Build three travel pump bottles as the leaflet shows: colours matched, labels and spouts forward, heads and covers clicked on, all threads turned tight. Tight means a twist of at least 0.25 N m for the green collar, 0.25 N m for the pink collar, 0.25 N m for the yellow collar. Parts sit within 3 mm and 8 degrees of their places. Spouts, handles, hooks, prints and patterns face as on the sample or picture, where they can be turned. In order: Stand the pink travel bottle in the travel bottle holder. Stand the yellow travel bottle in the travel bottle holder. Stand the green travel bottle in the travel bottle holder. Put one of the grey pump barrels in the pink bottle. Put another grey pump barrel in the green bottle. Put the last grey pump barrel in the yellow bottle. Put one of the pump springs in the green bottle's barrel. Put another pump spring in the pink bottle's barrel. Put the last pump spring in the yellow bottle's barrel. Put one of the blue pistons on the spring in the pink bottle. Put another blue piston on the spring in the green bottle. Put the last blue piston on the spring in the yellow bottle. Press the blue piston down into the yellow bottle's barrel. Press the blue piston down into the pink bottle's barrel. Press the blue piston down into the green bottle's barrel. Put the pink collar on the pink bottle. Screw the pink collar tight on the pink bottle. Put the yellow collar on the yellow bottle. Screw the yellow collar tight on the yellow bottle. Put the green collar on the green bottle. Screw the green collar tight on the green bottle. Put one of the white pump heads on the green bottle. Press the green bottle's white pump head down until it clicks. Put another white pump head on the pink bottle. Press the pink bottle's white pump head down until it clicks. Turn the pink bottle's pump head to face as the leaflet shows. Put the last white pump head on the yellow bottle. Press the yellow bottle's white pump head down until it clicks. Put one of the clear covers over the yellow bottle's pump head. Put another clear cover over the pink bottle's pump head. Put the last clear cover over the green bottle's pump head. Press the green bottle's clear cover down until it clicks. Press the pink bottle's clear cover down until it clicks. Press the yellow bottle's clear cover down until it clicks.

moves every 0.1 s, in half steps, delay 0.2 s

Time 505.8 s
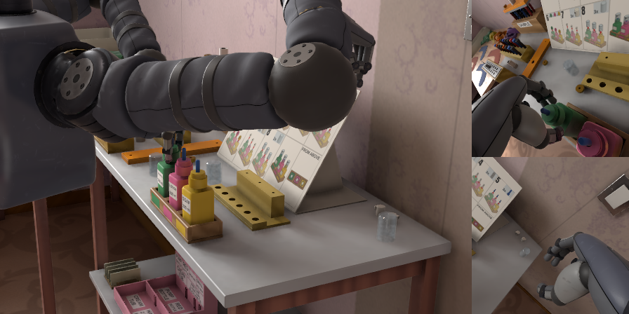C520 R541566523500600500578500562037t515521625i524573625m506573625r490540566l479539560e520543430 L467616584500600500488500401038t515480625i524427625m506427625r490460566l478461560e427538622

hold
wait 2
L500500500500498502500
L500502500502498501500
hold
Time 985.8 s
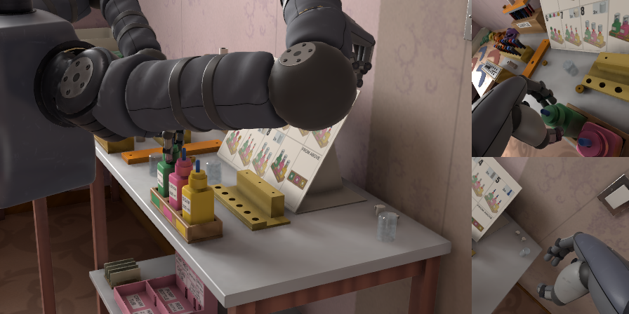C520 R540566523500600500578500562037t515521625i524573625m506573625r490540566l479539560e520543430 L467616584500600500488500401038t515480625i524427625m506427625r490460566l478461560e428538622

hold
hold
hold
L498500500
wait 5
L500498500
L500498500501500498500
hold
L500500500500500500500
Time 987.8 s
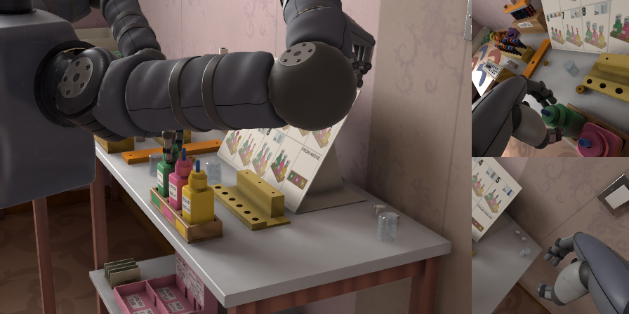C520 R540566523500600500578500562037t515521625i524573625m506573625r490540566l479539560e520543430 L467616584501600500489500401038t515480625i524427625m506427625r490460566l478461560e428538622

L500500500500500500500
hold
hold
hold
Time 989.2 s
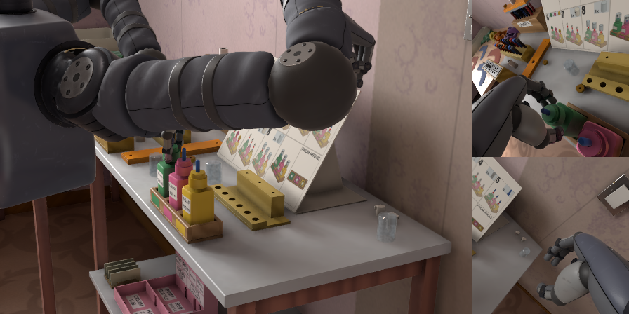C520 R540566523500600500578500562037t515521625i524573625m506573625r490540566l479539560e520543430 L467616584500600500489500401038t515480625i524427625m506427625r490460566l478461560e428538622

Le499492496
hold
hold
hold
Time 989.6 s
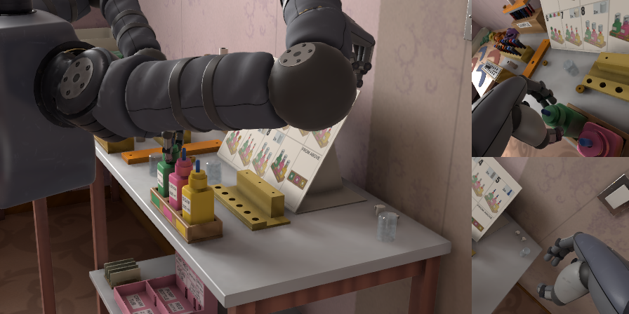C520 R540566523500600500578500562037t515521625i524573625m506573625r490540566l479539560e520543430 L467616584500600500488500401038t515480625i524427625m506427625r490460566l478461560e427537622

hold
hold
L500502498
L501502498500498498500
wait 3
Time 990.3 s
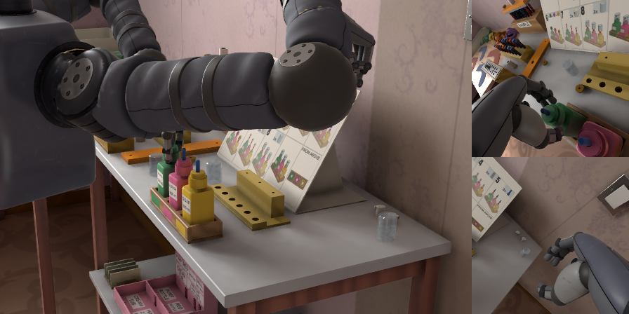C520 R540566523500600500578500562037t515521625i524573625m506573625r490540566l479539560e520543430 L467616584500600500488500401038t515480625i524427625m506427625r490460566l478461560e428537622

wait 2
L498498500
L499498502500500502500
L499500502
L498500500
hold
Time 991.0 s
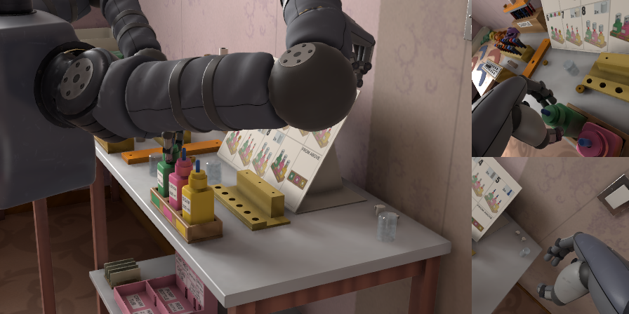C520 R540566523500600500578500562037t515521625i524573625m506573625r490540566l479539560e520543430 L467616584500600500489500401038t515480625i524427625m506427625r490460566l478461560e428537622

hold
hold
L500500500
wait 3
L500500500
hold
L502500500502502500500
hold
L500500500
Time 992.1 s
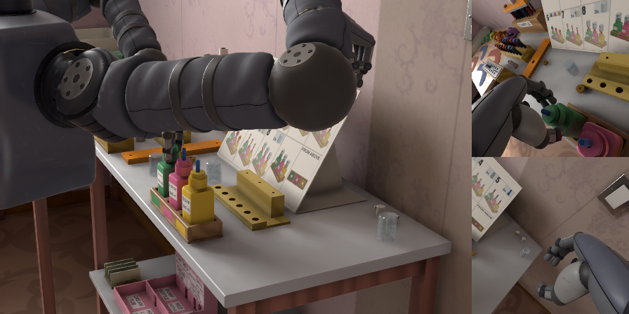C520 R540566523500600500578500562037t515521625i524573625m506573625r490540566l479539560e520543430 L467616584500600500489500401038t515480625i524427625m506427625r490460566l478461560e428537622

hold
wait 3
L500500500498498499500
L498500500
hold
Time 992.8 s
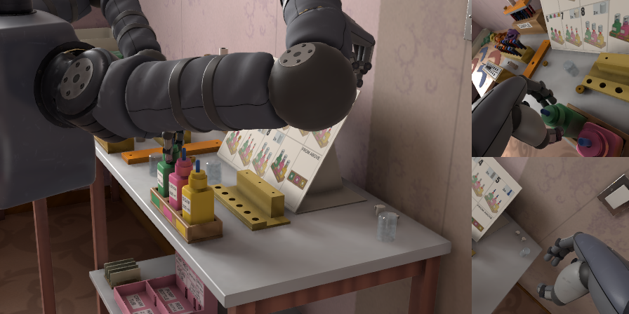C520 R540566523500600500578500562037t515521625i524573625m506573625r490540566l479539560e520543430 L467616584500600501488501401038t515480625i524427625m506427625r490460566l478461560e428537622

hold
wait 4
L500500500500500502500
hold
hold
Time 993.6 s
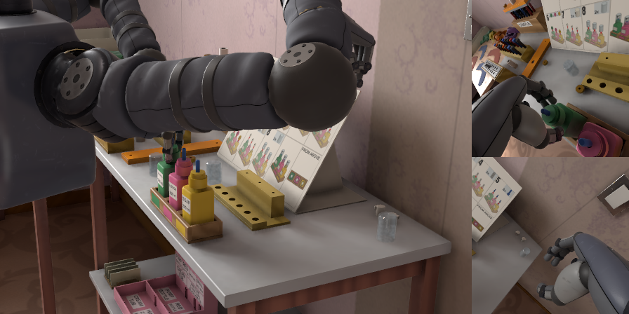C520 R540566523500600500578500562037t515521625i524573625m506573625r490540566l479539560e520543430 L467616584501600500489500401038t515480625i524427625m506427625r490460566l478461560e427537622

hold
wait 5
L500498500
hold
hold
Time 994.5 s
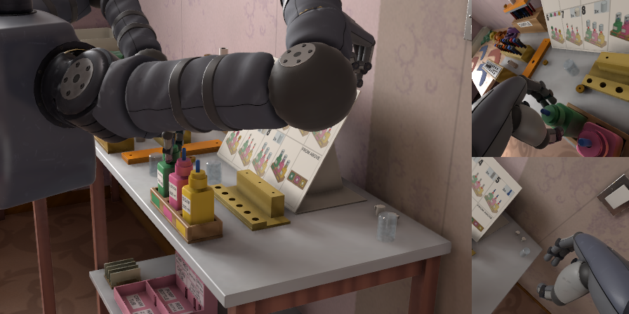C520 R540566523500600500578500562037t515521625i524573625m506573625r490540566l479539560e520543430 L467616584500600500489500401038t515480625i524427625m506427625r490460566l478461560e428537622

L500500500
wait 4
L500500500500502498500
hold
hold
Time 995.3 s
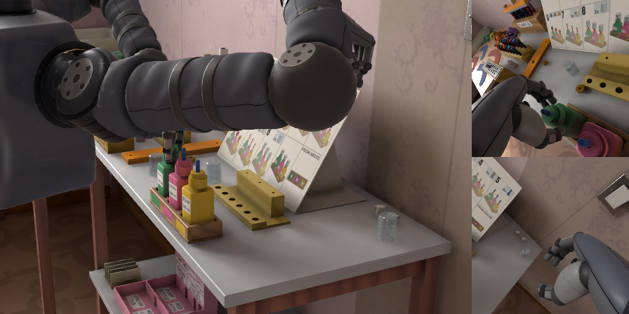C520 R540566523500600500578500562037t515521625i524573625m506573625r490540566l479539560e520543430 L467616584500600500489500401038t515480625i524427625m506427625r490460566l478461560e428537622

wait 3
L498502500500498502500
hold
L500500500500500500500
hold
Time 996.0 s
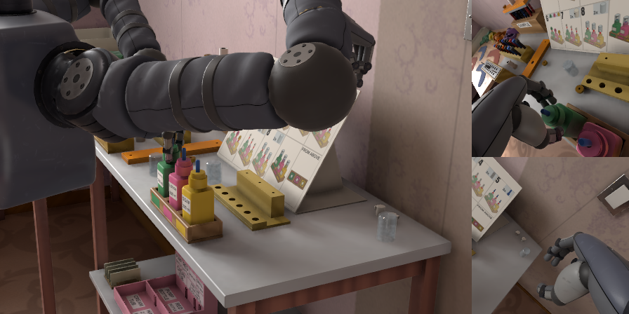C520 R540566523500600500578500562037t515521625i524573625m506573625r490540566l479539560e520543430 L467616584500600500488500401038t515480625i524427625m506427625r490460566l478461560e428537622

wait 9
L498500499
hold
hold
hold
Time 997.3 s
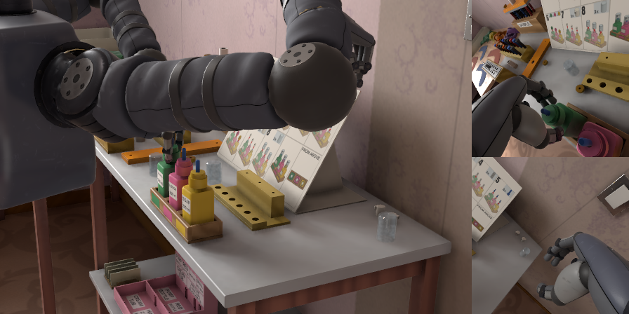C520 R540566523500600500578500562037t515521625i524573625m506573625r490540566l479539560e520543430 L467616584500600500488500401038t515480625i524427625m506427625r490460566l478461560e428537622

hold
hold
L500498502
L502498501
L502500500500498500500
L500500500
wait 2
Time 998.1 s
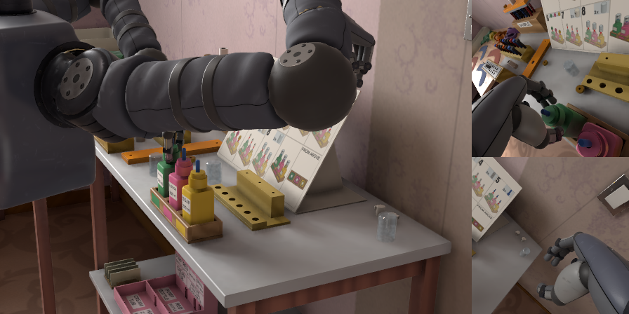C520 R540566523500600500578500562037t515521625i524573625m506573625r490540566l479539560e520543430 L467616584500600500489500401038t515480625i524427625m506427625r490460566l478461560e428537622

hold
hold
L498500500500502500500
hold
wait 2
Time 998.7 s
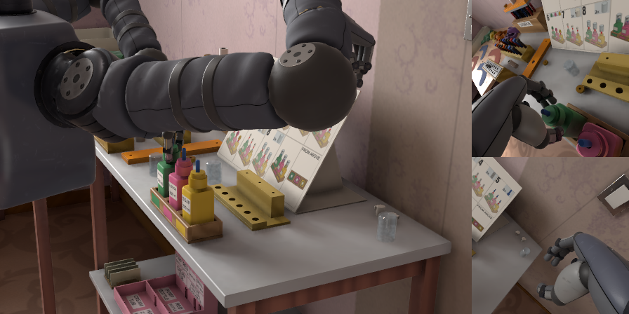C520 R540566523500600500578500562037t515521625i524573625m506573625r490540566l479539560e520543430 L467616584500600500489500401038t515480625i524427625m506427625r490460566l478461560e428537622

hold
hold
L500500498
L500502498
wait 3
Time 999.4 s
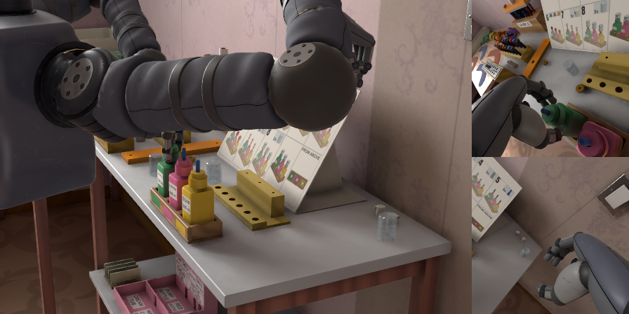C520 R540566523500600500578500562037t515521625i524573625m506573625r490540566l479539560e520543430 L467616584500600500488500401038t515480625i524427625m506427625r490460566l478461560e428538622

hold
hold
L500498500
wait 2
L500500502
hold
L500500500
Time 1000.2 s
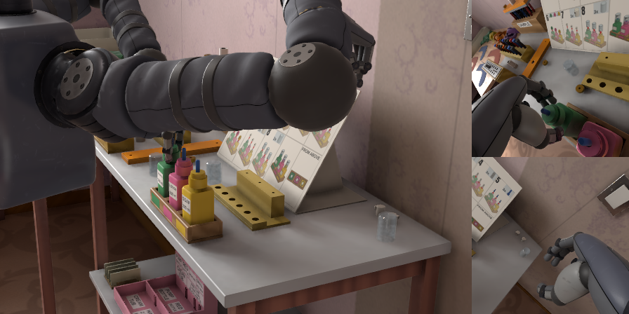C520 R540566523500600500578500562037t515521625i524573625m506573625r490540566l479539560e520543430 L467616584500600500488500401038t515480625i524427625m506427625r490460566l478461560e428537622

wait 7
L500500500500498500500
hold
hold
hold
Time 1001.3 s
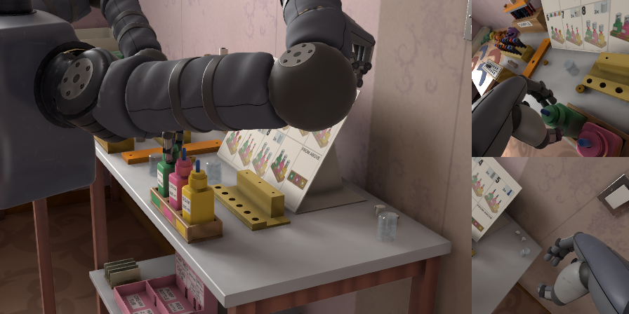C520 R540566523500600500578500562037t515521625i524573625m506573625r490540566l479539560e520543430 L467616584500600500489500401038t515480625i524427625m506427625r490460566l478461560e428538622

hold
L498500500
hold
L498500500500502500500
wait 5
L502500500
hold
hold
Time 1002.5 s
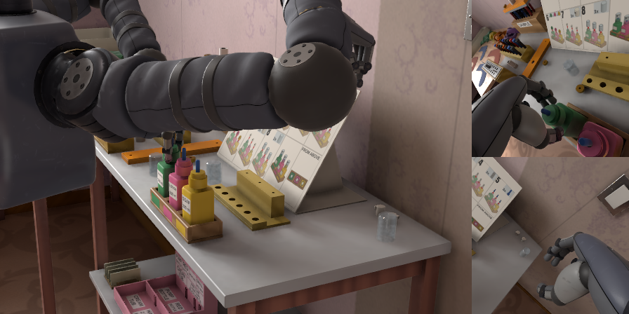C520 R540566523500600500578500562037t515521625i524573625m506573625r490540566l479539560e520543430 L467616584500600500488500401038t515480625i524427625m506427625r490460566l478461560e427538622

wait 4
L498498500
hold
hold
hold
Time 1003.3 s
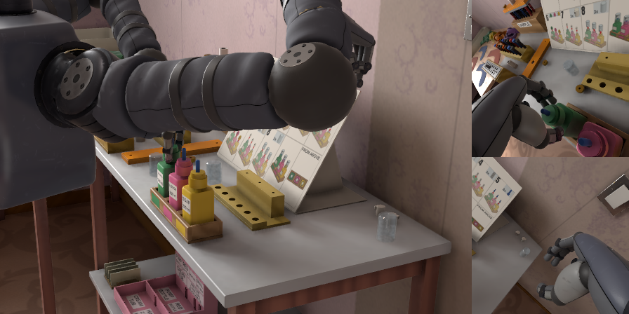C520 R540566523500600500578500562037t515521625i524573625m506573625r490540566l479539560e520543430 L467616584500600500488500401038t515480625i524427625m506427625r490460566l478461560e428538622

hold
hold
L500502500500498500500
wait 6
L500498500500502498500
hold
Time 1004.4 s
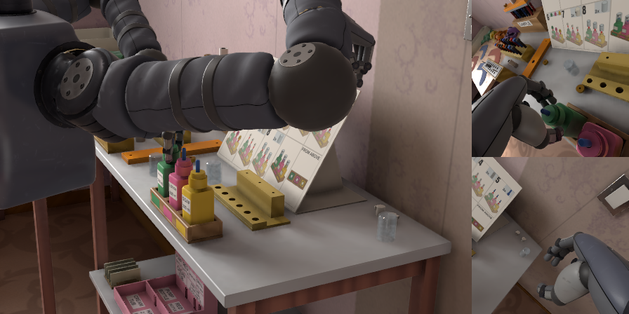C520 R540566523500600500578500562037t515521625i524573625m506573625r490540566l479539560e520543430 L467616584500600500489500401038t515480625i524427625m506427625r490460566l478461560e428538622

hold
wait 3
L500502500500500502500
hold
hold
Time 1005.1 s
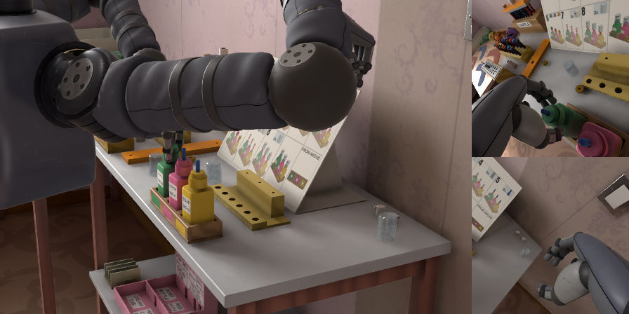C520 R540566523500600500578500562037t515521625i524573625m506573625r490540566l479539560e520543430 L467616584501600500488500401038t515480625i524427625m506427625r490460566l478461560e427538622

hold
hold
hold
hold
L498498500
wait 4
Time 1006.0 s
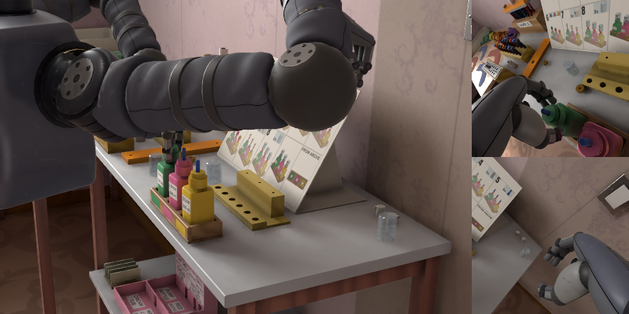C520 R540566523500600500578500562037t515521625i524573625m506573625r490540566l479539560e520543430 L467616584500600500488500401038t515480625i524427625m506427625r490460566l478461560e427538622

hold
L502500500500498500500
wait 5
L498500500
L498500500502502500500
hold
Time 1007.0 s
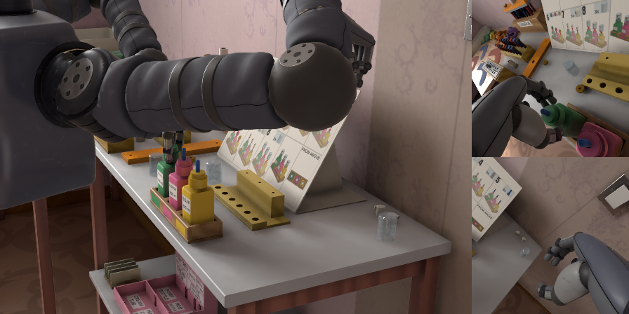C520 R540566523500600500578500562037t515521625i524573625m506573625r490540566l479539560e520543430 L467616584500600500489500401038t515480625i524427625m506427625r490460566l478461560e428538622

hold
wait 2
L500500500498500499500
hold
hold
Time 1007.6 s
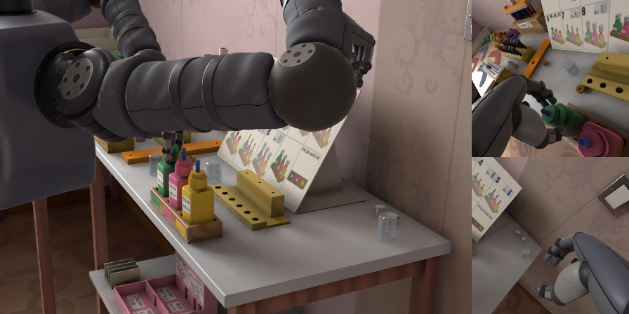C520 R540566523500600500578500562037t515521625i524573625m506573625r490540566l479539560e520543430 L467616584500600501488501401038t515480625i524427625m506427625r490460566l478461560e428538622

hold
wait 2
L500500500500498502500
hold
hold
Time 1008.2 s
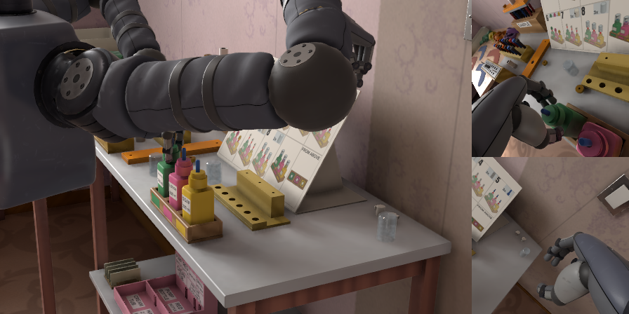C520 R540566523500600500578500562037t515521625i524573625m506573625r490540566l479539560e520543430 L467616584501600500488500401038t515480625i524427625m506427625r490460566l478461560e427538622

hold
hold
L500500500500502500500
hold
hold
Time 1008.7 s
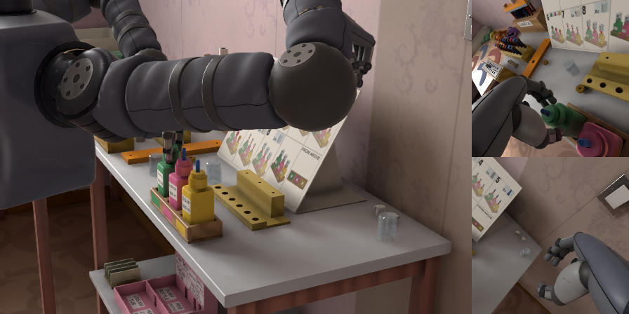C520 R540566523500600500578500562037t515521625i524573625m506573625r490540566l479539560e520543430 L467616584500600500489500401038t515480625i524427625m506427625r490460566l478461560e428538622

hold
hold
hold
L498498500
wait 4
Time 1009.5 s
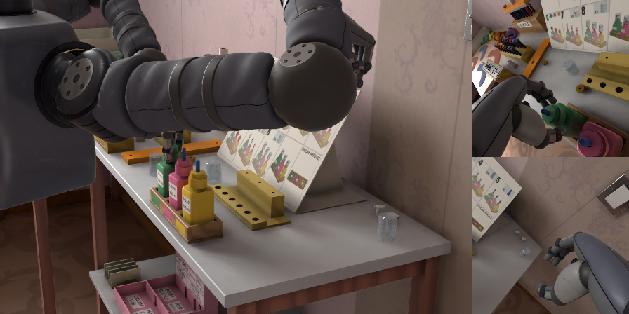C520 R540566523500600500578500562037t515521625i524573625m506573625r490540566l479539560e520543430 L467616584500600500488500401038t515480625i524427625m506427625r490460566l478461560e427538622

hold
L500502500
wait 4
L500500500500500498500
hold
hold
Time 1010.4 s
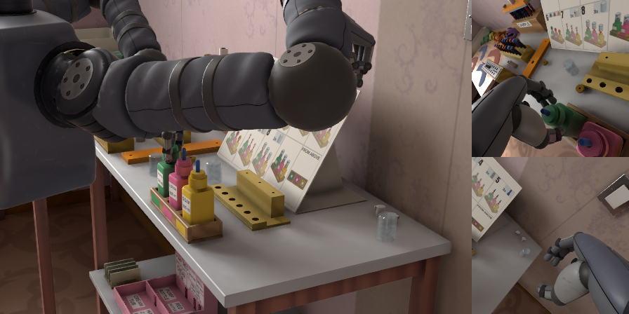C520 R540566523500600500578500562037t515521625i524573625m506573625r490540566l479539560e520543430 L467616584500600500488500401038t515480625i524427625m506427625r490460566l478461560e428538622

L500498500
hold
hold
hold
hold
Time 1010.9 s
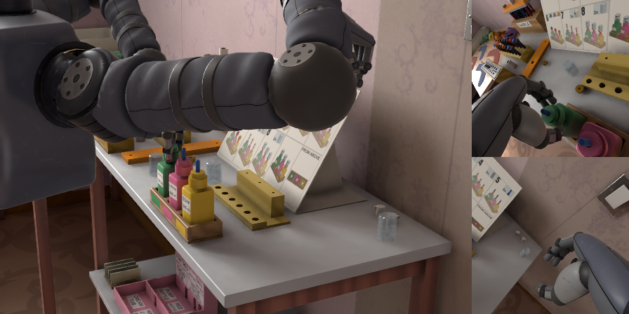C520 R540566523500600500578500562037t515521625i524573625m506573625r490540566l479539560e520543430 L467616584501600500488500401038t515480625i524427625m506427625r490460566l478461560e427538622

hold
hold
L498500500502498501500
hold
L500500500500500500500
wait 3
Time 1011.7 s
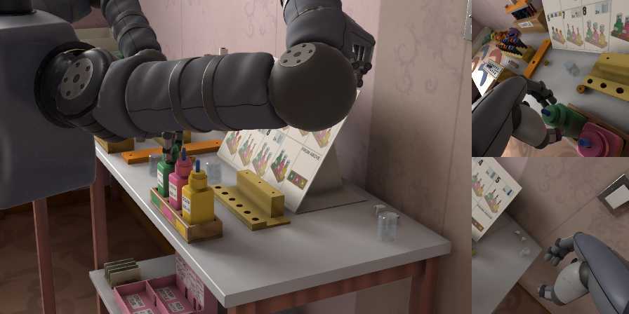C520 R541566523500600500578500562037t515521625i524573625m506573625r490540566l479539560e520543430 L467616584500600501489501401038t515480625i524427625m506427625r490460566l478461560e428538622

hold
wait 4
L500502500498502500500
hold
hold
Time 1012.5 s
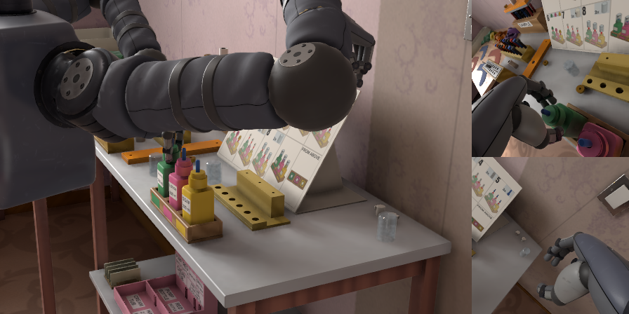C520 R540566523500600500578500562037t515521625i524573625m506573625r490540566l479539560e520543430 L467616584500600500489500401038t515480625i524427625m506427625r490460566l478461560e428538622

hold
hold
hold
L500498498
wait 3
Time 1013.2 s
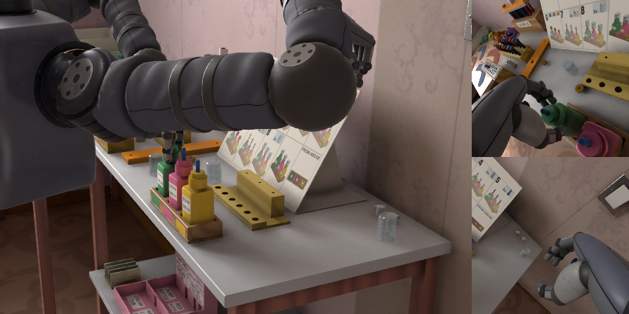C520 R540566523500600500578500562037t515521625i524573625m506573625r490540566l479539560e520543430 L467616584500600499488499401038t515480625i524427625m506427625r490460566l478461560e427538622

hold
L500500500502498500500
hold
L499500502
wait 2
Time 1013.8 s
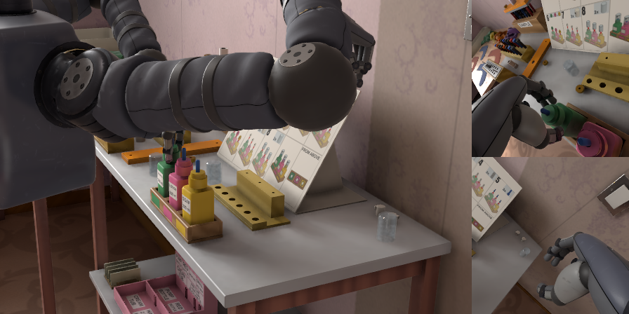C520 R540566523500600500578500562037t515521625i524573625m506573625r490540566l479539560e520543430 L467616584500600500489500401038t515480625i524427625m506427625r490460566l478461560e428538622

hold
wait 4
L501500498
hold
hold
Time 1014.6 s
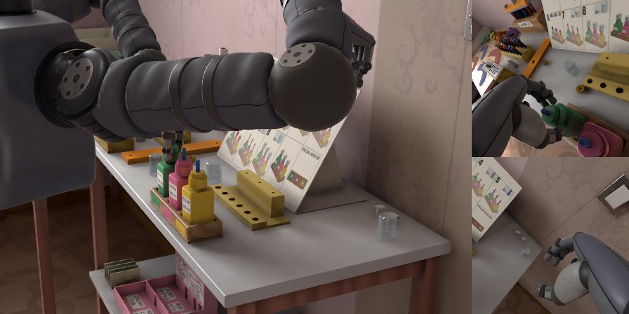C520 R540566523500600500578500562037t515521625i524573625m506573625r490540566l479539560e520543430 L467616584500600500489500401038t515480625i524427625m506427625r490460566l478461560e428538622

hold
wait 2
L499498502
L499498502499502502500
hold
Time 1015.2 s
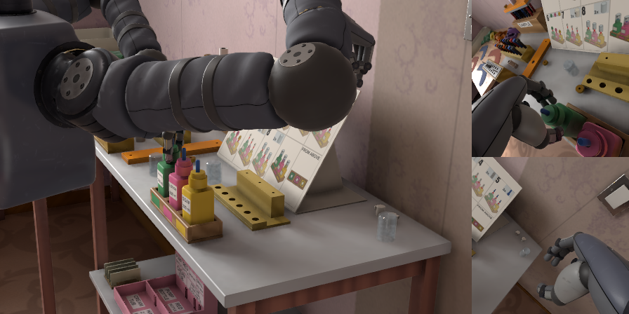C520 R540566523500600500578500562037t515521625i524573625m506573625r490540566l479539560e520543430 L467616584500600500489500401038t515480625i524427625m506427625r490460566l478461560e428538622

L500500500500500500500
hold
hold
hold
hold
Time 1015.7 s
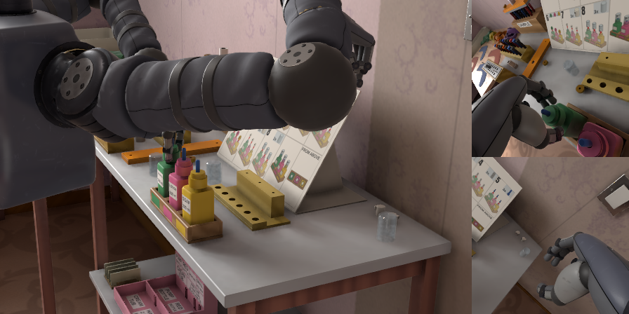C520 R540566523500600500578500562037t515521625i524573625m506573625r490540566l479539560e520543430 L467616584499600500488500401038t515480625i524427625m506427625r490460566l478461560e428538622

L498502500
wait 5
L500500500500500498500
L501498498
hold
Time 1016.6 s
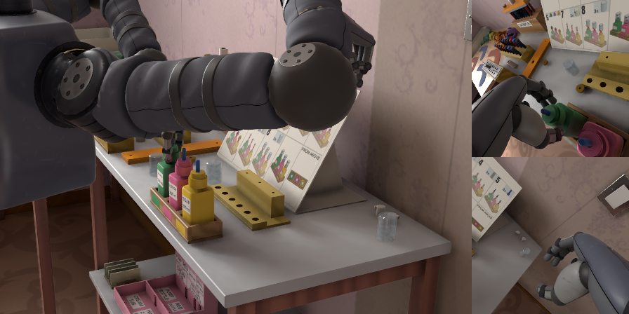C520 R540566523500600500578500562037t515521625i524573625m506573625r490540566l479539560e520543430 L467616584500600500488500401038t515480625i524427625m506427625r490460566l478461560e428538622

L500500500
hold
hold
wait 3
L500500500502498500500
